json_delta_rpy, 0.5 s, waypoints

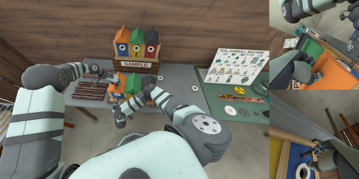R 438 -8 848, 91 -41 -2, 25 59 -77, 30, tips 9 29 104, 18 72 106, 3 71 105, -9 34 55. L 522 -31 978, 17 -9 -98, 44 90 -1, 17, tips 12 -25 104, 19 -56 105, 6 -54 104, -8 -34 52. Base. Camera 115 -25 1518, 50 -19 -85, -35 -94 0

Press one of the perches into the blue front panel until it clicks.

{"right": {"position": {"x": 5.0, "y": -2.7, "z": 1.8}, "rotation": {"roll": -0.4, "pitch": -1.0, "yaw": -1.4}, "grip": 0.36, "thumb": {"thumb_x": -0.1, "thumb_y": 0.1, "thumb_z": 0.0}, "index": {"index_x": 0.0, "index_y": 0.2, "index_z": 0.0}, "middle": {"middle_x": 0.0, "middle_y": 0.1, "middle_z": 0.0}, "ring": {"ring_x": 0.0, "ring_y": 0.1, "ring_z": 0.0}}, "left": {"position": {"x": -0.8, "y": 2.4, "z": -9.6}, "rotation": {"roll": 0.8, "pitch": 0.3, "yaw": 0.0}, "grip": 0.03, "thumb": {"thumb_x": 0.9, "thumb_y": -4.7, "thumb_z": -1.1}, "index": {"index_x": 0.7, "index_y": 2.6, "index_z": -0.2}, "middle": {"middle_x": 0.0, "middle_y": -0.2, "middle_z": 0.6}, "ring": {"ring_x": 0.0, "ring_y": 0.1, "ring_z": 0.6}}, "base": {"forward": 0.1, "left": -0.1, "turn_left": 0.0}}
